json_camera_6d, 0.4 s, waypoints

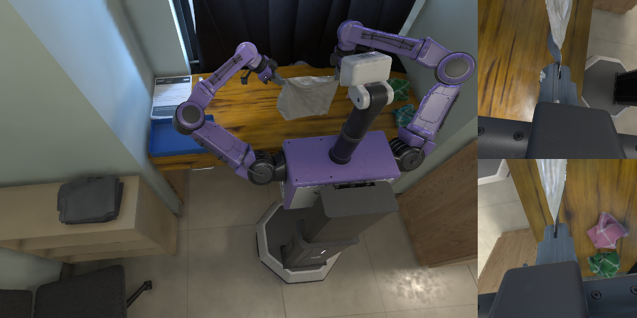R 412 -344 1137, 12 46 88, -8 -88 47, 2. L 171 -321 1134, 70 29 65, 8 88 -48, 2. Base. Camera 1179, -4 -47 -88
{"right": {"position": [0.412, -0.344, 1.137], "rotation": [-0.990, 0.126, 0.064, -0.082, -0.879, 0.469], "gripper": 0.002}, "left": {"position": [0.171, -0.321, 1.134], "rotation": [0.709, -0.387, -0.590, 0.084, 0.876, -0.475], "gripper": 0.002}, "base": [0.000, 0.000, 0.000]}

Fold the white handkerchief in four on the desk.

{"right": {"position": [0.411, -0.344, 1.137], "rotation": [-0.990, 0.126, 0.063, -0.082, -0.879, 0.470], "gripper": 0.000}, "left": {"position": [0.171, -0.321, 1.134], "rotation": [0.708, -0.388, -0.589, 0.085, 0.876, -0.475], "gripper": 0.000}, "base": [0.000, 0.000, 0.000]}
